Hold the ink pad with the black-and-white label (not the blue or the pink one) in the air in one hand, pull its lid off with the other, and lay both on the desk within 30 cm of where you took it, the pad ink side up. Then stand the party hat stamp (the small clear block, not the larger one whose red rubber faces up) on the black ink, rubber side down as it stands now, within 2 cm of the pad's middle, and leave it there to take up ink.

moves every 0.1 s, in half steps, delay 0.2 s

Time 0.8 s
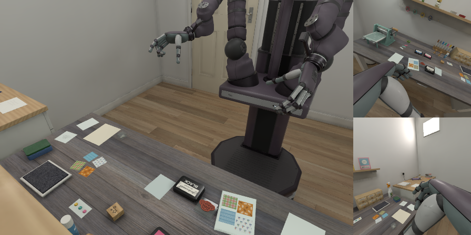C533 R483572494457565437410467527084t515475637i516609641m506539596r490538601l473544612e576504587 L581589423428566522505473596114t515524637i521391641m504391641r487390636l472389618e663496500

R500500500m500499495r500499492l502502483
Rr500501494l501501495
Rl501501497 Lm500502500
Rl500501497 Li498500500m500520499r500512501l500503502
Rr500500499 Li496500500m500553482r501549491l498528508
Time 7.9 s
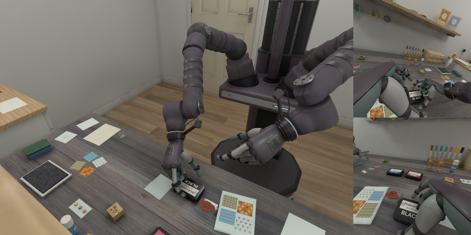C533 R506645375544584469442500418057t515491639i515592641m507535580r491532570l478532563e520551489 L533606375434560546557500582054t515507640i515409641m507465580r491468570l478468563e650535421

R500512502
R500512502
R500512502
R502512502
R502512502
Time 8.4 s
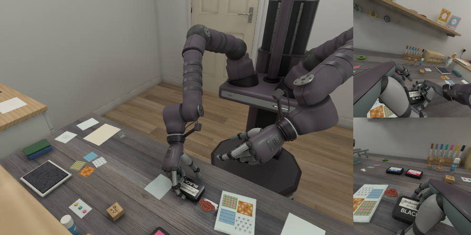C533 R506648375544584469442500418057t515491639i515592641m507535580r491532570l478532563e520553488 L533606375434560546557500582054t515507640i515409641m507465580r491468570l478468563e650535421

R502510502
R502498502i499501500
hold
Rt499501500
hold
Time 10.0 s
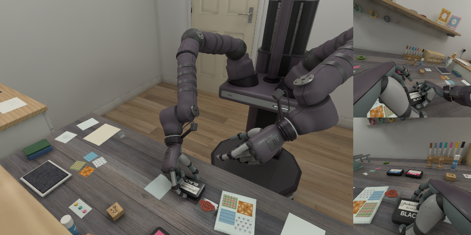C533 R506648375550579465442500418041t515503639i515582641m507535580r491532570l478532563e514556492 L533606375434560546557500582054t515507640i515409641m507465580r491468570l478468563e650534421

Rt500510500i501489498m500500498r500501498l500500498
Rt501521499i502479496m500500496r500500496l500500497
Rt501530497i502472493r500500496
Rm500500496r500500496l500500497
Rt502530496i502471492m500500496r500501496l500501497
Ri502471493m500500496l500501497
Rm500500496r500501497l500501497
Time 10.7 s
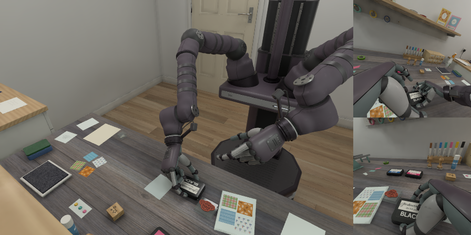C533 R505648375550579465442500418037t515505640i515579640m507535575r491532565l478532559e514556492 L533606375434560546557500582054t515507640i515409641m507465580r491468570l478468563e650534421

Rm500500496r500501497l500501497
hold
Rt501528496i502470492m500501496r500501497l500501497
hold
hold
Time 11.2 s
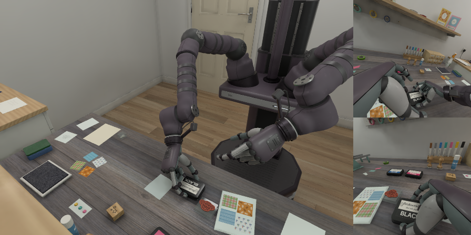C533 R505648375550579465442500418037t515506640i515580640m507535569r491534560l478534554e514556492 L533606375434560546557500582054t515507640i515409641m507465580r491468570l478468563e650535421

R502476500m500502498r499502499l499501499 L486506504
R500454502 L468514509
R496426510496500496500 L446524511
R488416522494500490500 L434530513
R479414536488500482500 L428534515
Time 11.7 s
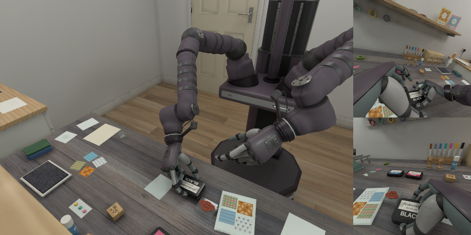C533 R505644375550579464442500418038t515505640i515580640m507538565r490536558l477535552e515553493 L530608376434560546557500582054t515507640i515409641m507465580r491468570l478468563e647536420

R471424548486498476500 L428532515
R469436555484498476500 L436530513
R471446550484498478500 L444526511
R477458540486498480500 L456520509
R483470530490498484500 L468514509
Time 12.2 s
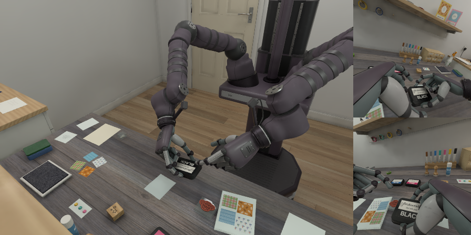C533 R501628383560568458442500418038t515505640i515580640m507538565r490536558l477535552e504551509 L516615378435560546557500582054t515507640i515409641m507465580r491468570l478468563e635542419

R490482520 L482508504
hold
R500494504498500498500 L498500502
hold
hold
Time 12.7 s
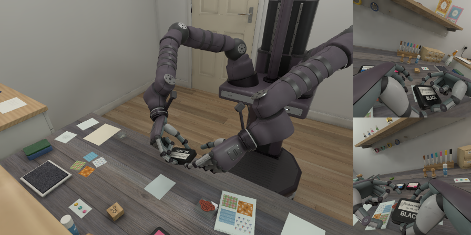C533 R499622387566561455443500418038t515505640i515580640m507538565r490536558l477535552e499554516 L510617379434560546557500582054t515507640i515409641m507465580r491468570l478468563e631544419

hold
L488510512498496500500t500497500i500503500
L476522522498492500500t500491501i500509500m500500498r500500498l500500498
L469528531498492502500t500496500i500504500m500499500r500500499l500500499
L470526527498492502500t500502500i500498500m500500501r500500501l500500501
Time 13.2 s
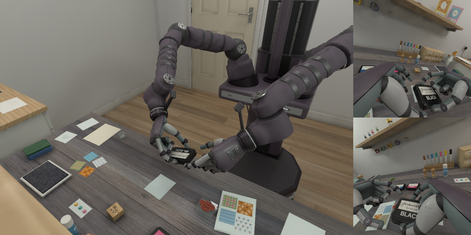C533 R498622387566560455443500418038t515505640i515580640m507538565r490536558l477535552e499554516 L509618380434560545556500583052t515505640i515411641m507465580r491468570l478468563e629545419

R502498502 L480516516l500500501
L490508510498496500500r500500501
hold
hold
hold
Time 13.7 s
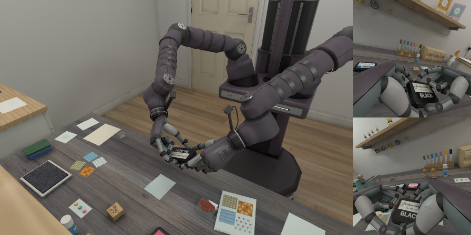C533 R498622387566560455443500418038t515505640i515580640m507538565r490536558l477535552e499554516 L504623384432560541553502585052t515505640i515411641m507465580r491468570l478468563e626546419

Lt500496500i500505500
hold
Li500505500
Lt500496500i500505500
Li500505500
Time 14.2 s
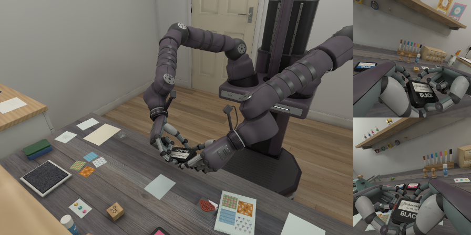C533 R498622387566560455443500418038t515505640i515580640m507538565r490536558l477535552e499554516 L504623384432560541552502585046t515502640i515416641m507465580r491468570l478468563e626546420

Lt500499500i500503500m500500499
Rt503528496 Lt500492501i500509499m500500497r500500498l500500498
Lt501484500i501517497m500500496r500500496l500500497
Lt501478499i501522495m500500496l500500497
Lt502480499m500500496r500500496l500499497
Lt502478498i502524495m500500496r500499496l500499497
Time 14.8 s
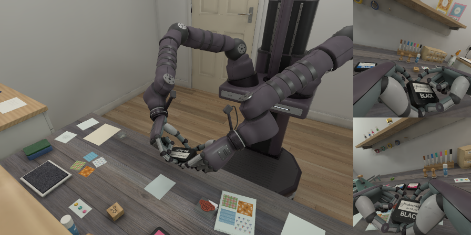C533 R498622387566560455443500418039t515505640i515579640m507538565r490536558l477535552e499554516 L504623384432560541552502585041t514498640i515419640m507465576r491468566l478468560e626546419

Li502524495m500500496l500499497
Lm500500496r500499497l500499497
Lm500500496r500499497l500499497
hold
Lm500499497r500499497l500499497
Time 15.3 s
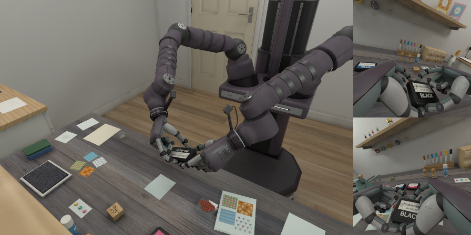C533 R498622387566560455443500418039t515505640i515579640m507538565r490536558l477535552e499554516 L504623384432560541552502585041t514498640i515419640m507465570r491467562l478466555e626546419

hold
R500494502
R500488502 Lm500498498r499498499l499499499
R500486502
R500488502
hold
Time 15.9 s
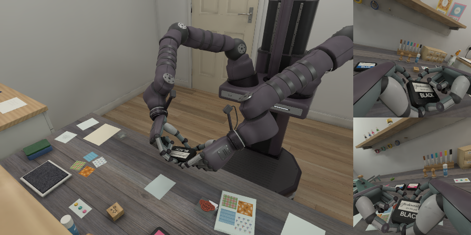C533 R498621388566560455443500418039t515505640i515579640m507538565r490536558l477535552e499554517 L504622384432560541553502585042t516498640i516419640m507462565r490464558l477465552e626546420

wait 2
R500494502 Lt500473498i501529493
R500492502 Lt500472497i501530492
R498488502
R498484504 Lt500471497
R498482504
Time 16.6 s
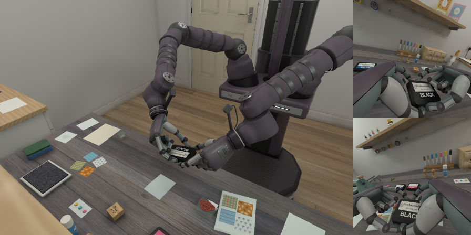C533 R498621388566560455443500418039t515505640i515579640m507538565r490536558l477535552e499553517 L504622384431560541553502585042t516498640i515420640m507462565r490464558l477465552e626546420

R498480504
R498480506
R496476506
R496470506
R494468506
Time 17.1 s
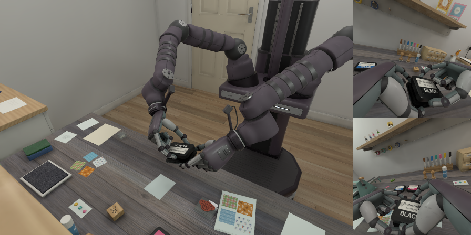C533 R497616388566560455443500418038t516505640i515579640m507538565r490536558l477535552e500551518 L504623384432560541552502585042t515498640i514420640m507462565r490464558l477465552e626546419

R498476504
hold
R502494502
hold
hold
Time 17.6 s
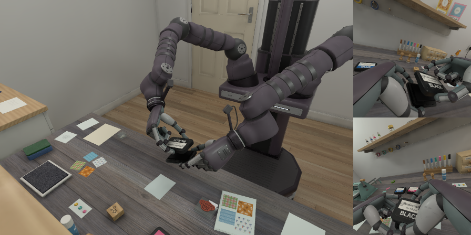C533 R496613389566560455443500418038t516505640i515579640m507538565r490536558l477535552e500549518 L504623384432560541552502585042t515498640i514420640m507462565r490464558l477465552e626546419

R486498520504500506500 L510508506500502498500t500472497
R471500541506500510500 L518522512498504494500
R455514563510500514500 L526536516496506492500
R449534573510500516500 L528542518496506490500
R451556569510500516500 L528548518496506490500
R457572561510500514500 L526548516496506492500
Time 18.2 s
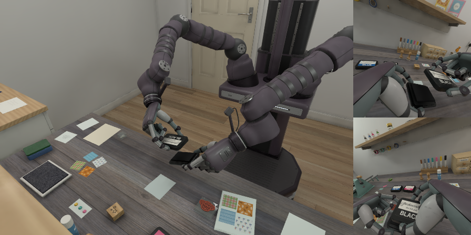C533 R490615397561566457443500418038t516505640i515579640m507538565r490536558l477535552e500546523 L507628386435564542555501584042t513498640i514420640m507462565r490464558l477465552e627546419

R465578549508500510500 L520548510496504492500
R473580540506500508500 L514546506496502494500
R481576532504500506500 L510544500496502494500
R484572526 L508542500496502494500
R492566516502500504500t501529496i502471493 L510536496496500494500
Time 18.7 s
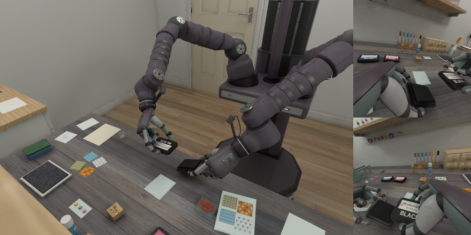C533 R482632408556573461443500418038t516505640i515579640m507538565r490536558l477535552e497550527 L511639388440568542557500582042t513498640i514420640m507462565r490464558l477465552e627549418

R496560508 L508532496496500494500
R500552504 L508528496
R500544502 L506524498498500496500
R502536502 L506520498498500496500
R502528500 L506514500
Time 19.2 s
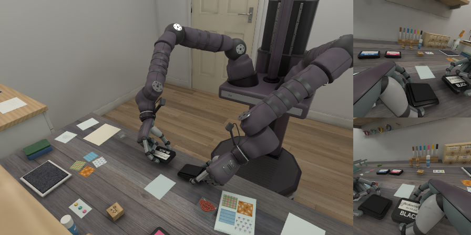C533 R480645410555574462443500418038t516505640i515579640m507538565r490536558l477535552e494558526 L513647387443572540557500582042t513498640i514420640m507462565r490464558l477465552e625552417

R502518500 L504508500498500498500
L504504500
hold
hold
hold
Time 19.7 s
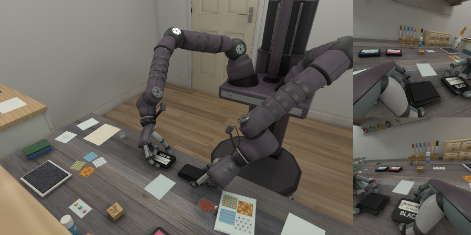C533 R480649410555574462443500418038t516505640i515579640m507538565r490536558l477535552e493560526 L513648386444573539557500582042t514498640i514420640m507462565r490464558l477465552e625553417

Rt500529496
Rt500515499i501485498 Lt500485500i502515498
Rt501500500i500500501 Lt499500500i500500501
Rt501498500i500502500 Lt500502500i500498500
Rt501496500i500504500 Lt499504500i499496500
Rt500490500i500510499m500499504r500499503l500499502 Lt500510500i500490499m500501503r500501503l500501503
Rt499487500i500512500m500499507r501497507l501498505 Lt500512500i500488500m500501507r501503507l501503506
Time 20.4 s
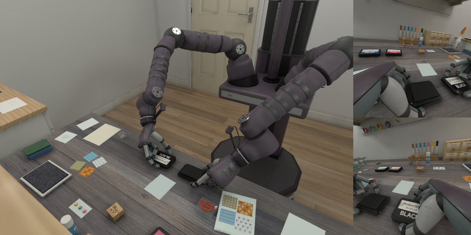C533 R480648410555574462443500418042t517503640i515582641m507538565r490536558l477535552e493560526 L513648386444573540557500582045t514500640i514417641m507462565r490464558l477465552e624553417

Rt499492500m500499507r501496508l501498505 Lt501512499i501488499m500501507r501504508l501503508
Ri500502500m500500507r501497508l500499506 Lt501505499i501496500m500500507r501502508l501502507
R500484504t499501500m500499507r500499505l500499505 L504484500t501498500i501501500m500501507r500501505
R496462506m500499506r500500503l500499504 L508462496m500501506r500500503l500500503
R488440512m500499504r500500502l500499503 L516440492t500497501m500501504
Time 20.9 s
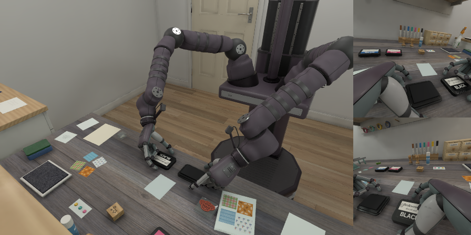C533 R480649410555574462443500418058t516492640i515593641m507537574r491532567l477533559e493560526 L513648386444573539557500582064t515513639i515404640m507464574r491468568l478468561e625552417

R478426518 L526426486r500500501
R478436518 L526436484
R484460512 L520460488t500499500m500500501
R494482506 L510482496
hold
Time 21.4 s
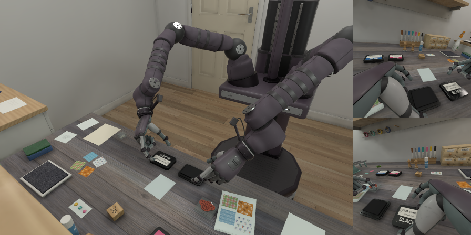C533 R477637412555575462443500418057t515492640i515592641m507535580r491532570l477532563e495553530 L517637384444573539557500582059t515510640i515406640m507465579r491468570l478468563e628544420

hold
R502496500
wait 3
R504498498
hold
hold
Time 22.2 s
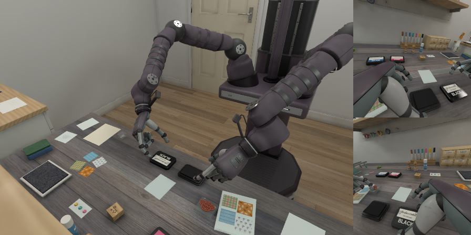C533 R476636413555574462443500418057t515492640i515592641m507535580r491532570l477532563e495553530 L517636384444573539557500582058t515509640i515406640m507465580r491468570l478468563e628543420

hold
hold
R494492512500510500500t500511500i499488500 L508494500
R486488526498522500500 L516490498
R477480542498538500500t500511500i500488500 L524484496
R471478552498548500500t500502500i500497500 L530480495
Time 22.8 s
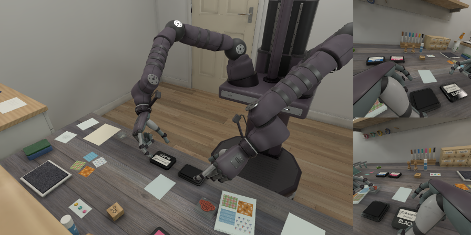C533 R476636413554574460440500420048t515498640i515586641m507535580r491532570l477532563e495551531 L518636384444573539557500582058t515509640i515406640m507465580r491468570l478468563e629543420

R467474559498554500500t501510500i501489498m500500498r500501498l500500498 L534476493
R463474565498558500500t500501500i500497500m500500501r499500500l501500500 L540476493
R461472565498560500500t500501500m500500501r500500501 L544472491
R461474565498562500500t500499500l500500501 L548470491
R463478565498562500500t500504500i500494499m500500499r500500499 L550468491
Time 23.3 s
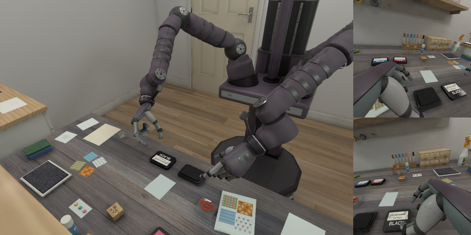C533 R467631424534573441414500449033t515507640i515575640m507535580r491532570l478532562e504534533 L525631382444573539557500582058t515509640i515406640m507465580r491468570l478468563e636539420

R463482565498560500500t501515499i501484497m500500496r500500496l500500497 L552466489
R463486563500560500500t500500499i500501500m499500500r500500499l500499500 L552466489
R463492561500560500500t500496500m500500501r500500501l500500501 L550468491
R463498559500562500500 L548470491
R463504559500562502500 L544472491
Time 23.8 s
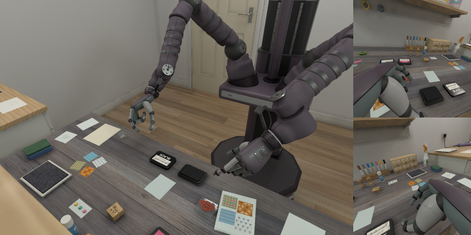C533 R459628436509572431401500487024t515513639i515569640m506535578r491532568l478531562e517522528 L534625380444573539557500582058t515509640i515406640m507465580r491468570l478468563e645534422

R465508559500560500500 L540474493
R465512557500560500500 L536474493
R465516555498560500500 L534478495
R467518553498558500500 L532478493
R469516549498552500500 L530482493
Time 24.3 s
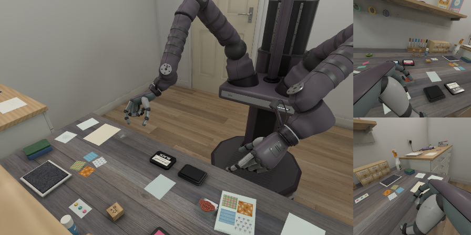C533 R449629448478571433405500531033t515508640i515575640m507535579r491532570l478532563e521520521 L543620378444573539557500582058t515509640i515406640m507465580r491468570l478468563e651531424

R473512542500546500500 L524484496
R479510532500538500500 L522486498
R482508526500530500500 L518488500
R490504516500518500500 L512490500
R494500510
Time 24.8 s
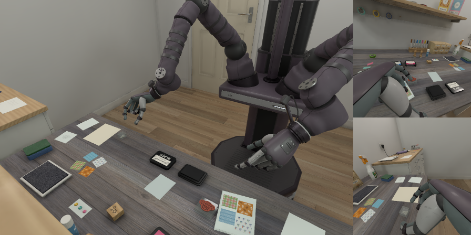C533 R441632458455571445422500563033t515508640i515575640m507535579r491532570l478532563e520523516 L549616377444573539557500582058t515509640i515406640m507465580r491468570l478468563e655529425

hold
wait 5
R502500502
hold
hold
R500498502
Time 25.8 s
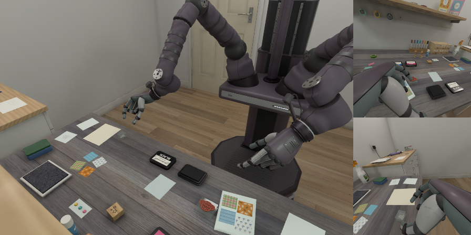C533 R440632459453571447425500566033t515508640i515575640m507535579r491532570l478532563e520524516 L549616377444573539557500582058t515509640i515406640m507465580r491468570l478468563e656529425

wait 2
R490510494
R480524486
R468540477500502500500
R464550473
R470554477
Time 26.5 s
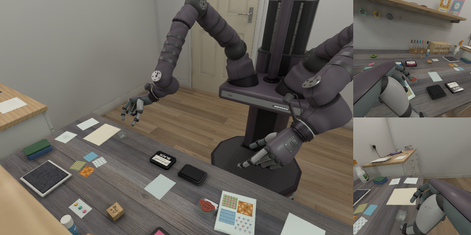C533 R437636457453571447425500566033t515508640i515575640m507535579r491532570l478532563e518527513 L549616377444573539557500582058t515509640i515406640m507465580r491468570l478468563e655529425

R478552482e483550460
R486544488 L502498502
R492534492
R498522496
hold
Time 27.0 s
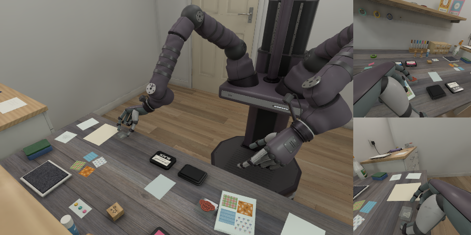C533 R432646453453571447425500566033t515508640i515575640m507535579r491532570l478532563e514537506 L549616377444573539557500582058t515509640i515406640m507465580r491468570l478468563e656528425

hold
hold
hold
Rt500513500i500488500
hold
Ri500488500
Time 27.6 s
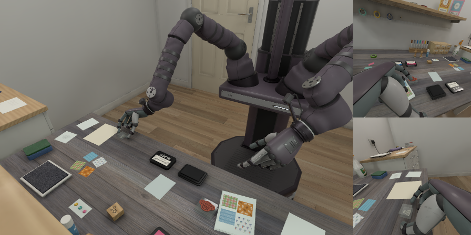C533 R432648453453571447425500566024t515514640i515569641m507535579r491532570l478532563e514538505 L549616377444573539557500582058t515509640i515406640m507465580r491468570l478468563e656529425

hold
Rt500506500i500495500
Rt500499499i501497499l500500499
Rt500504498i501492497m500500498r500500498l500500497
Rt501509497i502488495m500500496r500500496
R504486498t501511498i501489496l500500497
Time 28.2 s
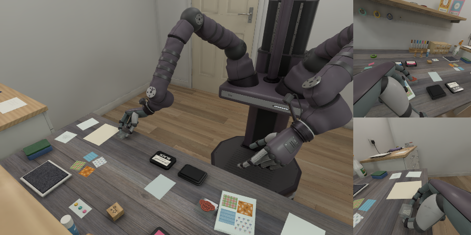C533 R432648453453571447425500566014t515519640i515562641m507535579r491532570l478532563e514538505 L549616377444573539557500582058t515509640i515406640m507465580r491468570l478468563e656529425

R514466490t501513498i501489497m500500496r500501496l500501497
R526438480m500500496r500501496l500501497
R539416469500498500500m500500496l500501497
R555410457500496500500i501488496m500500496r500501497l500501497
R575422443500490500500t501511498m500500496r500501497l500501497
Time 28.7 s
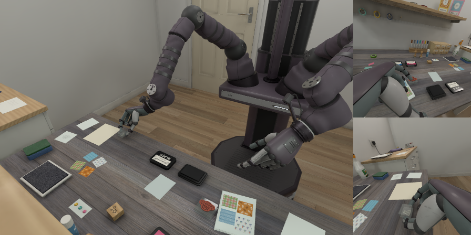C533 R434642451453571447425500566012t515521639i515561640m507535573r491533563l478533557e517533507 L549616377444573539557500582058t515509640i515406640m507465580r491468570l478468563e656529425

R589446430500486500500
R599470422500482500500m500501497r500501497l500501498
R605486418500480500500
R605494418500478500500
R605496416500476500500m500501498r500502499l499501499
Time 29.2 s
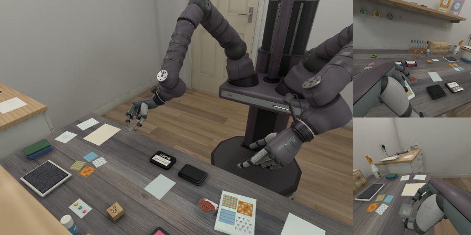C533 R451629437458571443420500560013t516521639i515560640m507536568r491535559l478534554e525525507 L549616377444573539557500582058t515509640i515406640m507465580r491468570l478468563e656529425

R605498418500476500500
R605498418498478500500
R607498416498478500500
R605498416500478500500
R605498416500478500500
